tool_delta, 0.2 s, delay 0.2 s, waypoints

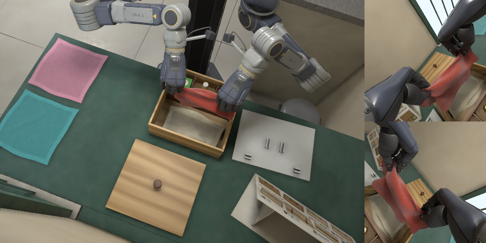R 39 852 442, -2 100 -5, 1 -5 -100, 0, tips 15 36 125, 21 52 126, 2 48 126, -13 47 122, -28 49 109. L 186 838 389, -2 100 -5, 63 5 77, 0, tips 15 -39 125, 23 -53 127, 1 -51 126, -13 -47 121, -28 -49 109. Base. Camera 1130, 6 93 36, 100 -7 0

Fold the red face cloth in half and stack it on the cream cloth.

Rt506540478i498476489m503489493r500500500l500501500 L499499500499500500500t506461479i496525488m503512494r500500500l500500500 B500500500
